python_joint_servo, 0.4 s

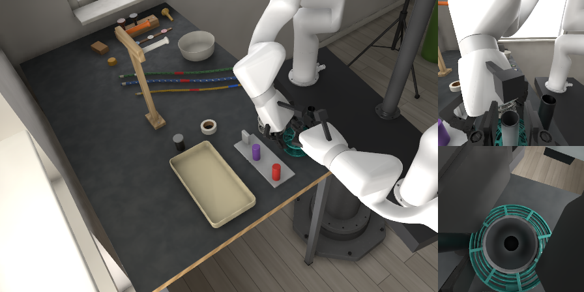R joints 63 5 -24 128 48 54 -115, 351 45 37, -31 48 -82, 85 53 -1, 89. L joints 80 -94 -101 169 -36 20 -66, 333 86 114, 4 -99 -12, -100 -4 0, 35. Camera 774 708 925, -18 -62 -76, -92 39 -10
right.servo_j([1.092, 0.095, -0.420, 2.233, 0.837, 0.947, -2.008])
right.gripper.move(0.089)
left.servo_j([1.403, -1.635, -1.756, 2.945, -0.635, 0.354, -1.149])
left.gripper.move(0.035)

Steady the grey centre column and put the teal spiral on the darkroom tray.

right.servo_j([1.098, 0.099, -0.412, 2.234, 0.847, 0.933, -2.007])
left.servo_j([1.402, -1.633, -1.758, 2.948, -0.637, 0.348, -1.149])
